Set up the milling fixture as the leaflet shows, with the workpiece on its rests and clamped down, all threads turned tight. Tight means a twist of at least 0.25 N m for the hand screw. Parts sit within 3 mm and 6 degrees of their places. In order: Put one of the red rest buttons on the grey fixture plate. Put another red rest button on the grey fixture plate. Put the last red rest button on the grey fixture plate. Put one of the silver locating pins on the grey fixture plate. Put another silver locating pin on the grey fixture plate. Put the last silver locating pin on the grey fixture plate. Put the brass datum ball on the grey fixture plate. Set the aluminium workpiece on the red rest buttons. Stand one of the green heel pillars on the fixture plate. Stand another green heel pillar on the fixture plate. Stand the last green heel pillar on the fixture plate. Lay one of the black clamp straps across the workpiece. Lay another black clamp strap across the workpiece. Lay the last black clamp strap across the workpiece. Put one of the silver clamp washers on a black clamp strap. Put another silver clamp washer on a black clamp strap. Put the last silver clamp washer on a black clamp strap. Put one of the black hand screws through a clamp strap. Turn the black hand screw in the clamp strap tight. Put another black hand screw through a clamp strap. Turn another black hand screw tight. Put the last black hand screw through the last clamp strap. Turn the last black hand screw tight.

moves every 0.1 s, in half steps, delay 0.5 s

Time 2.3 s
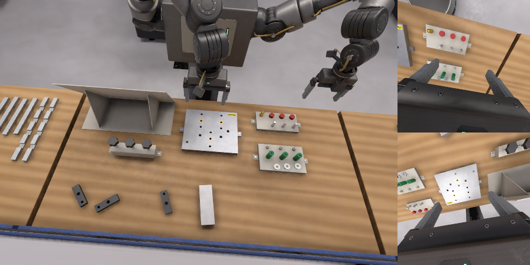C561 R509640356500600500400500509110e465550408 L623657376500600500600500491110e652571429

hold
R500496500 L500496500
R500488500e500488500 L500488500e500488500
R500476500e500474500 L500474500e500474500
R498462502e500460500 L498460500e500460498
R498452502e500454502 L498452502e500454502
R498442500e500450504 L500442502e498448504
R500442500e500450504 L500442502e498448504
R500448500e500452502 L500448500e498450502
R500454500e500454500 L500456500e500454500
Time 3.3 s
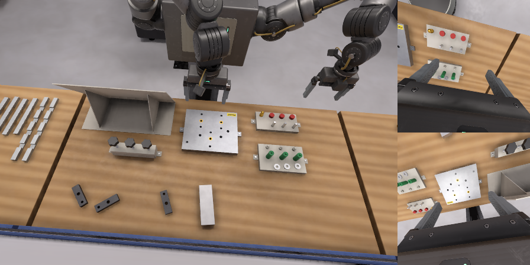C561 R510637356500600500400500509110e465548408 L623655375500600500600500491110e652569429

R500454500e500454500 L500456500e500454498
R500454500e500454500 L498454500e500454498
R500454500e500454500 L498452500e500454500
R498458500e500456498 L500456500e500456498
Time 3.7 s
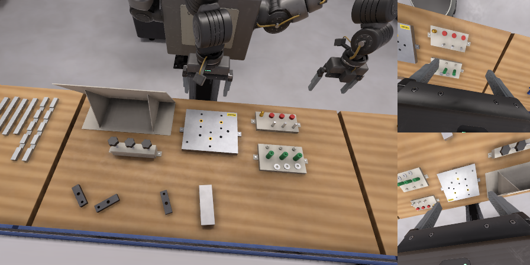C561 R509627356500600500400500509110e465538409 L623644376500600500600500491110e652559429

R498456500e500456500 L500456500e500456500
R500454500e500456500 L500456500e500456500
R500456500e500456500 L500456500e500456500
R500458502e500456498 L500458500e502458498
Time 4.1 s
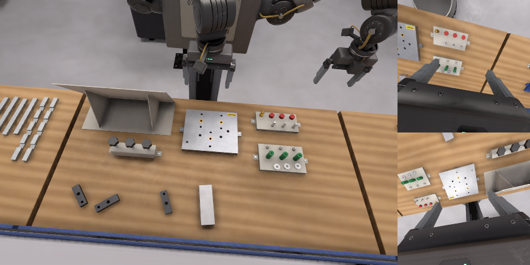C561 R509618356500600500400500509110e465529409 L623635376500600500600500491110e652550429

R500456502e500454500 L500456500e500456500
R500456500e500456500 L500456500e500456500
R500462500e500458498 L500460502e502458498
R498474500e501464494 L498472502e505466494
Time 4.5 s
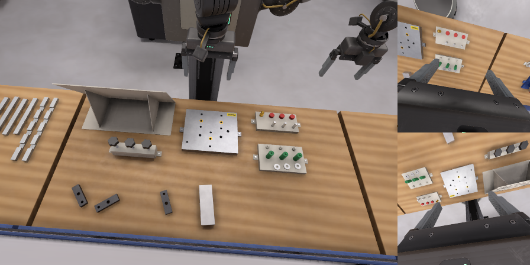C561 R509609356500600500400500509110e465520409 L623626376500600500600500491110e652541429

R500486500e500478496 L498486500
hold
R500500500
hold
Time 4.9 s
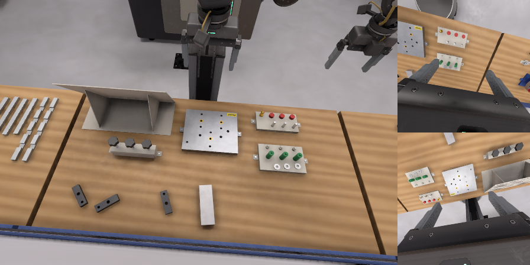C561 R509600356500600500400500509110e465512409 L623617375500600500600500491110e652532429

hold
hold
B493500496
B479500490
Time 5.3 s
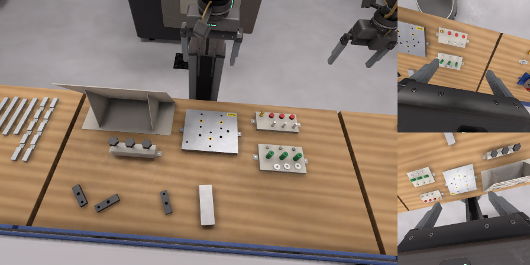C561 R509597356500600500400500509110e465507408 L623614376500600500600500491110e652528428

B466501483
B462501482
B470500486
B485500495
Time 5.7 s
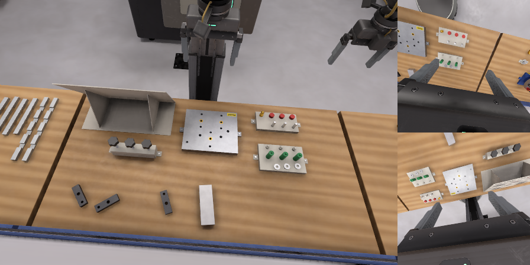C561 R509597356500600500400500509110e465507408 L623614376500600500600500491110e652528428

L501504488
hold
hold
hold
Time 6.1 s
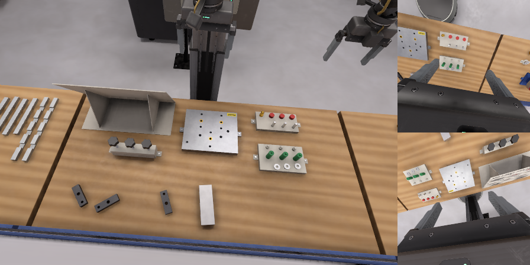C561 R506597367500600500401500513110e464507421 L620614382500600500599500487110e652528434

hold
hold
hold
hold
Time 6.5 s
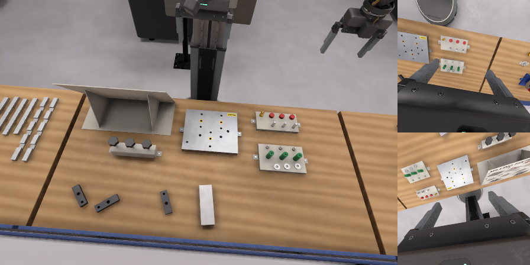C561 R505597371500600500401500514110e464507426 L620614385500600500599500486110e652528437

hold
hold
R483502491500504500500
R463508478500508500500
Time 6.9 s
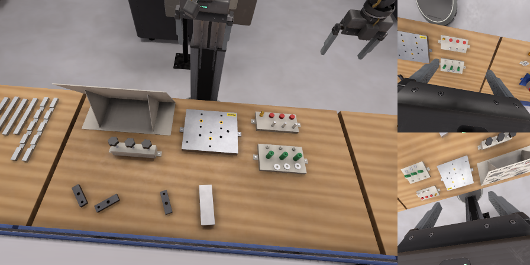C561 R505596372500600500401500514110e464507425 L620613386500600500599500486110e652528437

R436518456500514500500
R416526437500518500500
R400532432500520500500
R395534442500522500500
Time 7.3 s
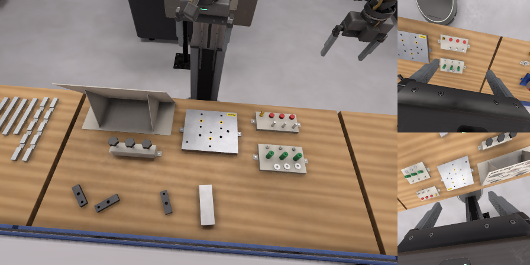C561 R506597370500600500401500514110e464507425 L620614384500600500599500486110e652528437

R390532459498522500500
R389532475498522500500
R386532493498520502500
R385536507500520502500
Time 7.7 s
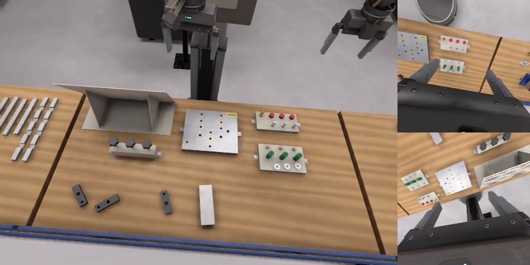C561 R497599365500600500402500520110e460510421 L620614386500600500599500486110e652528437

R387536521500520500500
R392536536500522500500e391518514
R399530552500522500500e382522523
R406528565500520502500e376530529
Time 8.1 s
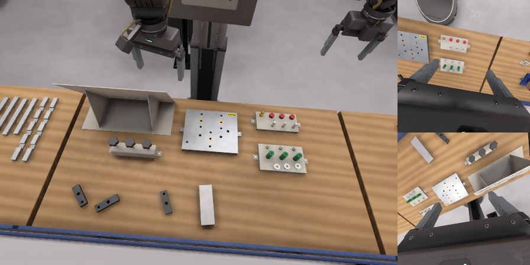C561 R474606354500600500407500536110e449514415 L620614385500600500599500486110e652528437

R422524565500518502500e386534531
R434522560500514502500e398538530
R440520559500514500500e402544532
R438522564502516500500e398556536
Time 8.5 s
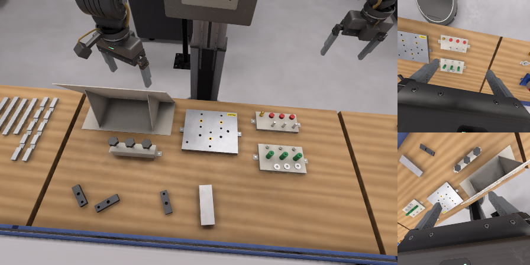C561 R452614357500600500413500549110e429517415 L620614385500600500599500486110e652528437

R432530572502514500500e397562546
R425538578500510500500e401568554
R431548574500506500500e417562553
R444552561
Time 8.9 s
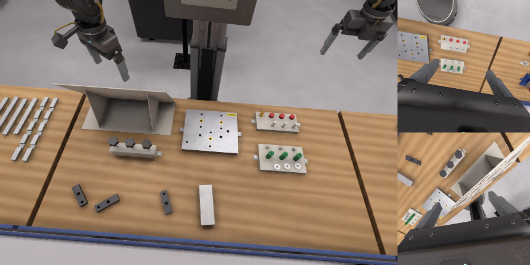C561 R435619369500600499420500559110e407523421 L619614385500600500599500486110e652528437

R466546538
R485536517
R498520504
hold
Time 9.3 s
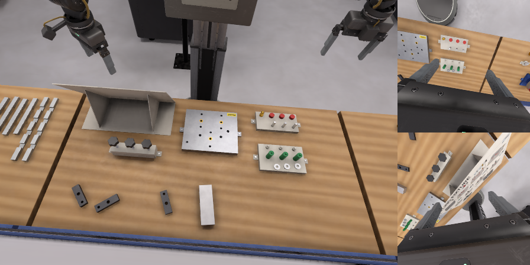C561 R422624382500600500425500566110e386535429 L620614385500600500599500486110e652528437

hold
hold
hold
hold
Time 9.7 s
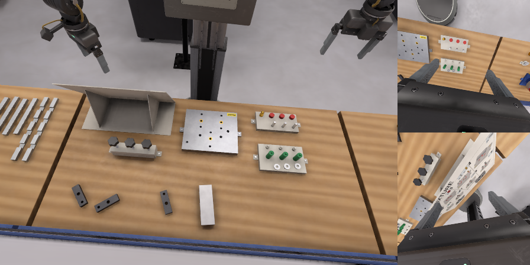C561 R414633391500600499426501567110e377543435 L619614385500600500599500486110e652528437

hold
L504502500
R500500500 L508504502500500502500
L512506507498498504500
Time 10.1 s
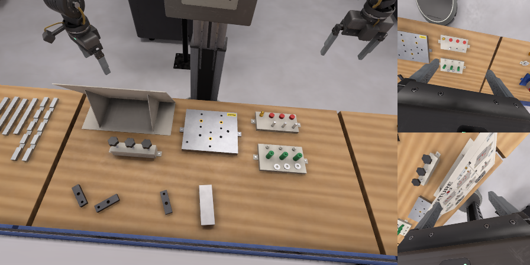C561 R414634391500600500426500567110e376544435 L620614385500600500599500486110e652528437

L517510509498498506500e519516521
L521516511498498506500e522520527
L525520514498498508500e526526530
L523526515496500508500e532538532
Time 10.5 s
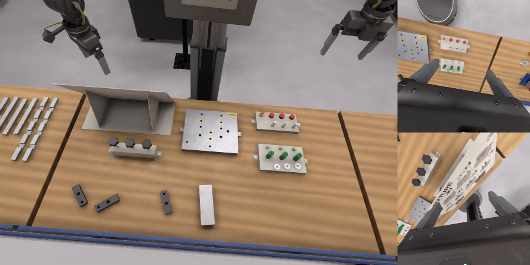C561 R414634391500600500426500567110e376544435 L620614385500600500599500486110e652528437

L523532515495500510500e536544534
L521540517497502512500e536552532
L517544517497504514500e536560530
L509552517497506516500
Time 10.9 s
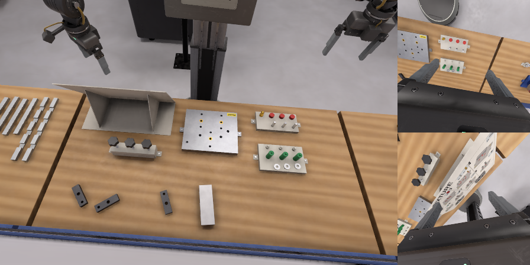C561 R414634391500600500426500567110e376544435 L623616387497600499599503487110e655531441

L499558516495508516500
L489564513495512516500e533580516
L477566509497516518500e530588502
L466568504497520518500e527592492
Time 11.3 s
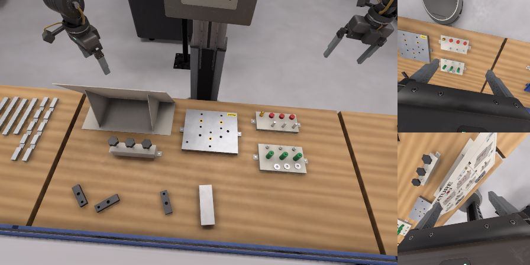C561 R414634391500600500426500567110e376544435 L627622390490599496599510487110e662540447

L456568501495524516500e519592483
L444568499495528516500e514592471
L436564496495532514500e508588458
L428558494493536512500e499576446
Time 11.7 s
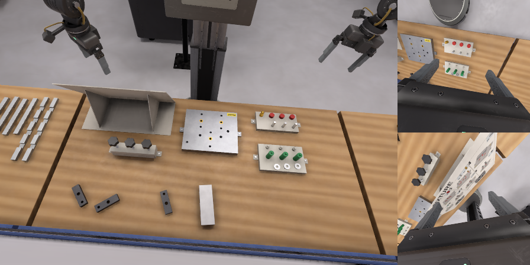C561 R414634391500600500426500567110e376544435 L628633393478597494596520481110e669554452

L424552492491540510500e492566437
L424544490492542508500e486558433
Re500500500 L426540490490546503500e480546425
L430532490488546501500e477534420
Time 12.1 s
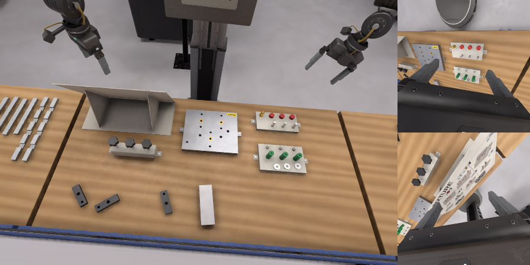C561 R414634391500600500426500567110e376544435 L619647393466594496589530465110e673573449

L437526488486550497500e471516414
L444524491488550493500e465506412
L459516488489546489500e465488422
L469512488487544487500e462482424
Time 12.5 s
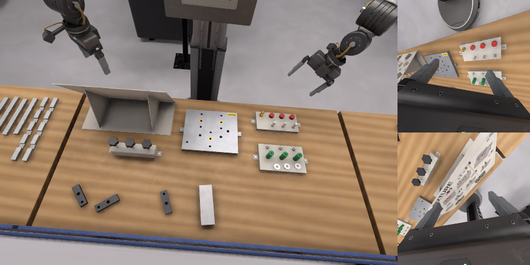C561 R414634391500600500426500567110e376544435 L605657391459591501574534442110e672586437

Re502498498 L481508487485542485500e462470432
L491506487487540483500e464464438
L499502484487538481500e463456442
L507496482489534481500e463456452
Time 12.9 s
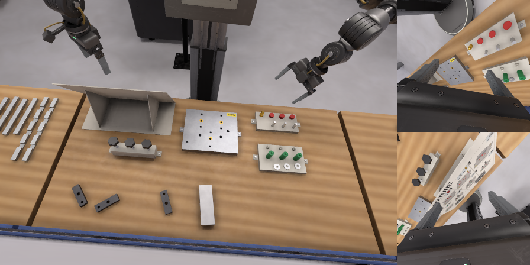C561 R414634391500600500426500567110e376544435 L593663389462592507551527419110e667591421

L513494481489530481500e464452460
L517494481489528481500e472456468
L519490483491524483500e471456474
L519492485493520484500e473462476
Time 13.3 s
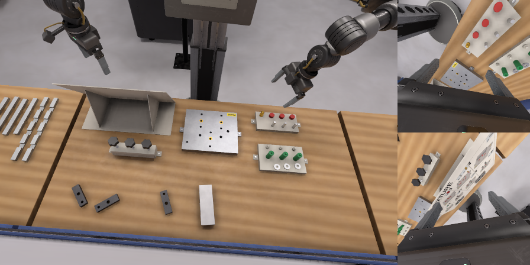C561 R414635391500600500426500567110e377544435 L588665386473596508527516405110e660586407

L519490485493516486500e479464483
L517492489495512490500e486472491
L513492491494510492500e488478493
L510494495496506494500e492484496
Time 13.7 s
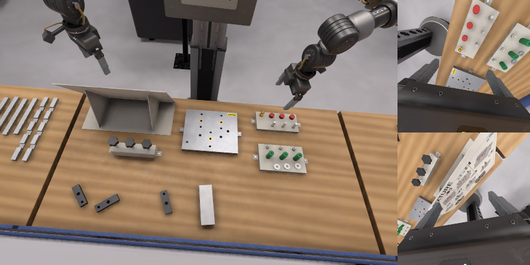C561 R414635391500600500426500567110e377544435 L590664383487599505507506400110e653577399

hold
hold
hold
L500522506500500500460
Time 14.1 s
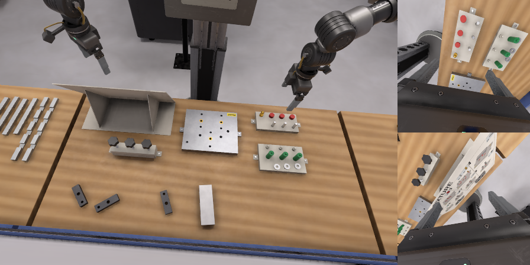C561 R414634391500600500426500567110e377544435 L594663380496600502496501400110e649570396

L501546514500500500460
L503578522500500500460
L504598528500500500460e503578490
L504614532500500500461e501592490
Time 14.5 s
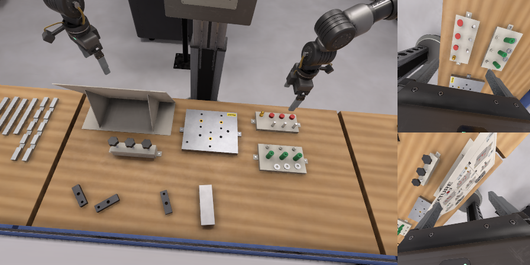C561 R414634391500600500426500567110e377544435 L595662379500600500493500400110e648568395

L504616530e504600500
L503606524e500586502
L503592520
L501568512
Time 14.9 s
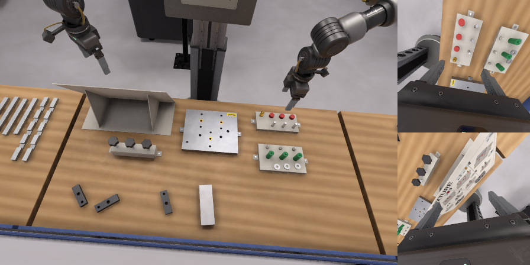C561 R414634391500600500426500567110e376544435 L595670381500600500493500400079e648573394

L500544506
L498520500
L500510500
hold
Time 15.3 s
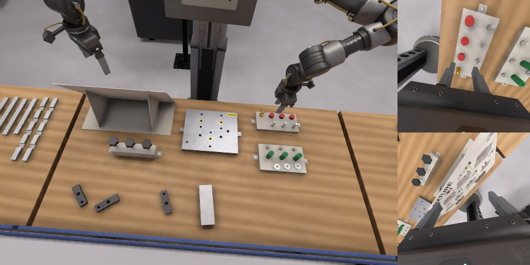C561 R414635391500600500426500567110e377544435 L596692387500600500493500400040e648592393

hold
hold
L500514502
L500528502
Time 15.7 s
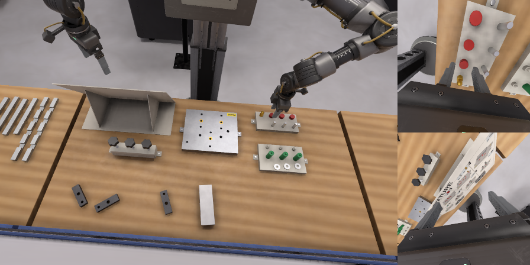C561 R414634391500600500426500567110e377544435 L596703389500600500493500400040e647599393

L500532502
L498524500
L500514498
L500506500
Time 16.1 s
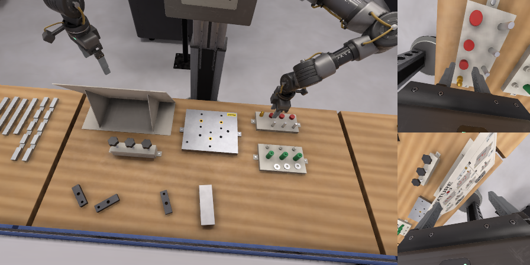C561 R414634391500600500426500567110e377544435 L596703389500600500493500400040e647599393

hold
L500500500500500500460
L500500500
hold
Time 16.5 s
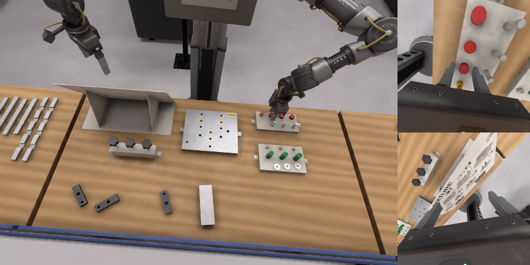C561 R414634391500600500426500567110e377544435 L596709389500600500493500400040e646602393

hold
hold
hold
hold
hold
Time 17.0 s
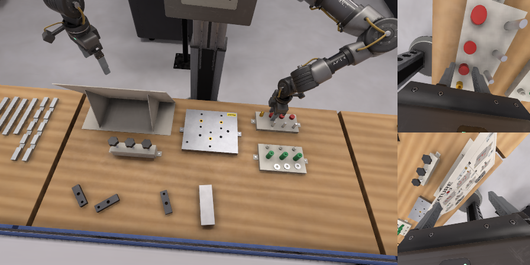C561 R414634391500600500426500567110e377544435 L596709389500600500493500400033e646603393

L498476500
L494454500
L470432494
L442426491
L411436483e420462427
L393458480
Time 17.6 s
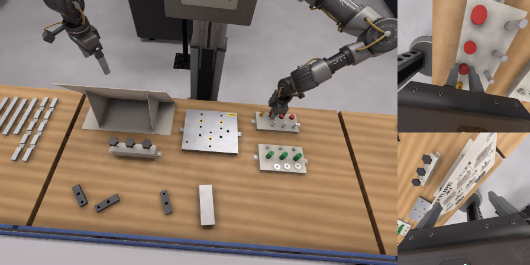C561 R414634391500600500426500567110e377544435 L596709389500600500493500400023e646603393

L383478477
L381488477
L381494479
L383498481e379498453
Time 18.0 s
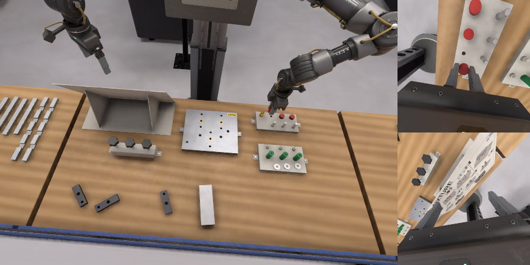C561 R414634391500600500426500567110e377544435 L589696388500600499493499400023e643597389

L383498479
L381498477
L381498479
L379500479
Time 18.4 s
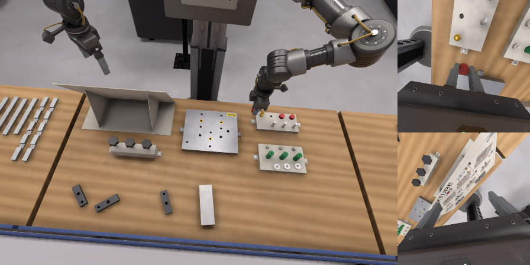C561 R414635390500600500426500567110e377544435 L566692382500600500493500400023e622594374

L381504479
L383508479
L395516480e399512508
L411524483e411516513
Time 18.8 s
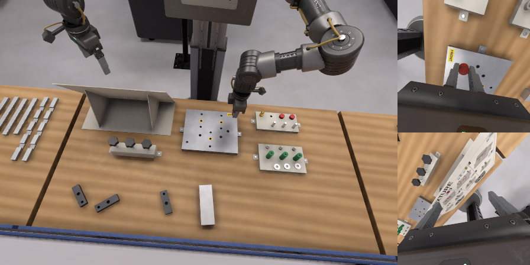C561 R414635391500600500426500567110e377544435 L543692378500600500493500400023e598594366

L441528488e443516511
L470524494
L492516498
L498508500
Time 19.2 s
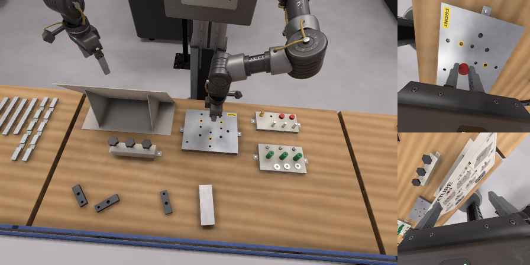C561 R414634391500600500426500567110e377544435 L520693374500600500493500400023e576597364

hold
hold
L500500500
hold
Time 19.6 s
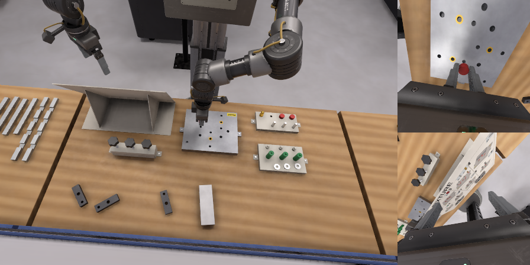C561 R413635391500600500426500567110e377544435 L509698371500600500493500400023e562600366

hold
hold
hold
L502500500
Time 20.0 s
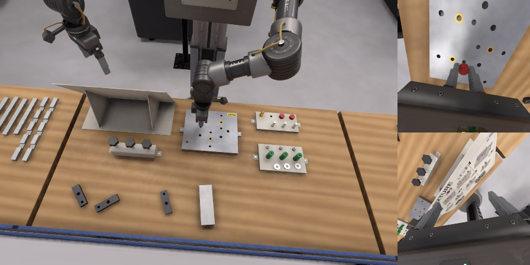C561 R414634391500600500426500567110e377544435 L509699371500600500493500400023e562601366

hold
hold
hold
L500516500
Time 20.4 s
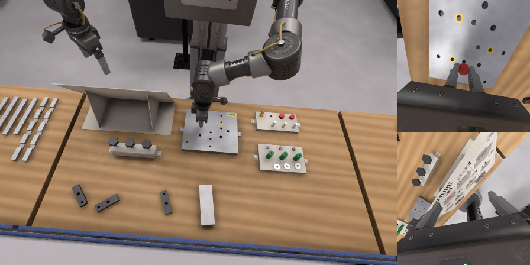C561 R414634391500600500426500567110e377544435 L509699371500600500493500400023e562601366

L498532500
L500538502
L500528500
L500524500
L500520500
hold
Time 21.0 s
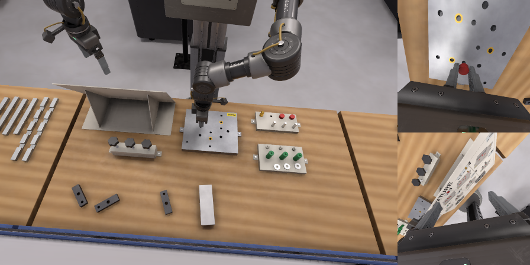C561 R414634391500600500426500567110e377544435 L509701371500600500493500400023e562601366

L500504500
hold
hold
L500502500500500500513
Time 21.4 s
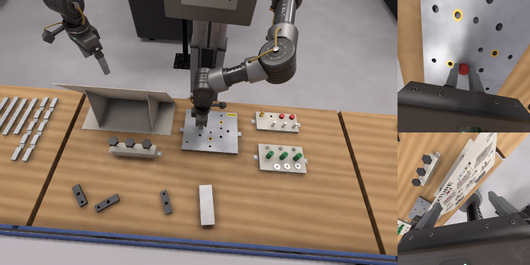C561 R414635391500600500426500567110e377544435 L509707371500600500493500400023e561606368

hold
hold
hold
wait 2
L502488502500500500504
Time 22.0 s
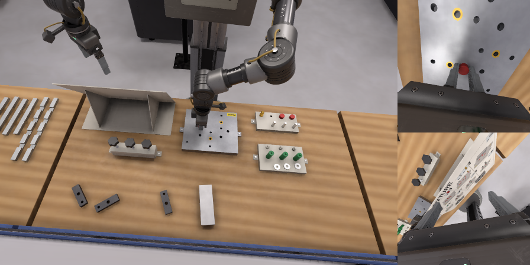C561 R414634391500600500426500567110e377544435 L509708371500600500493500400023e561607368

L502470502
L518458503
L546458507
L580464511e579466483
L603474516
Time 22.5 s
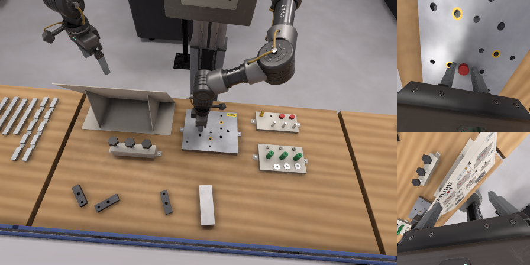C561 R414635391500600500426500567110e377544435 L509708371500600500493500400036e561607368

L617484517
L621492519
L617496517
L617498519e613488513
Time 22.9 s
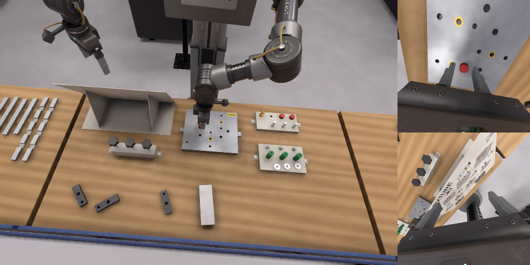C561 R413635391500600500426500567110e377544435 L512701372500600500493500400040e565603366

L619498519
L621496519
L619498519
L617498519
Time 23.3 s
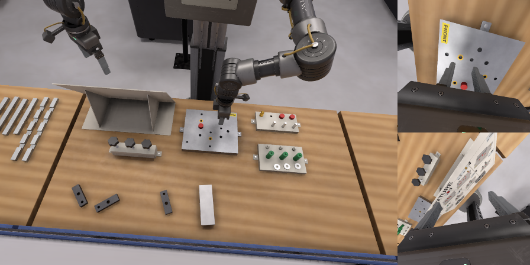C561 R414634391500600500426500567110e377544435 L534697375500600500493500400040e586599365

L619500519e619484555
L619498519
L617500517
L617504519
